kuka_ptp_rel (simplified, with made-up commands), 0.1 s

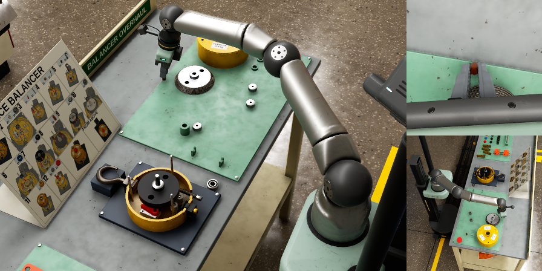R joints -133 -70 -113 50 -58 76 -15, 709 -284 966, 17 4 -98, 21 -98 0, 11. Torso joints 526. Camera -28 951 2236, 29 -60 -74, -91 -42 -1

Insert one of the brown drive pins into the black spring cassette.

PTP_REL {A1 0.18, A2 0.45, A3 0.18, A4 0.72, A5 0.11, A6 0.06, A7 0.25}
GRIP(0.0)
